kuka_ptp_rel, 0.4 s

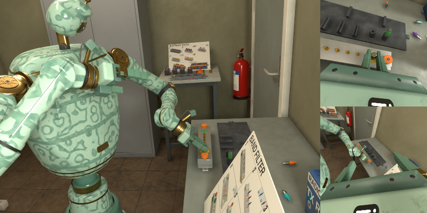R joints 64 46 -34 134 -108 69 -42, 377 -51 1277, 24 90 -36, 90 -8 42, 110. L joints 31 50 -63 124 32 -107 -56, 444 279 913, 67 31 -67, 42 -91 0, 15. Torso joints 390. Camera 879 -627 1469, -54 77 -34, 83 54 -10

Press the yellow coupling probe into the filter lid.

R: PTP_REL {A1 -0.07, A2 0.04, A3 0.02, A4 0.02, A5 0.03, A6 -0.03, A7 -0.04}
L: PTP_REL {A1 0.10, A2 -0.05, A3 0.04, A4 -0.05, A5 0.22, A6 0.17, A7 -0.15}
L: GRIP(32.5)
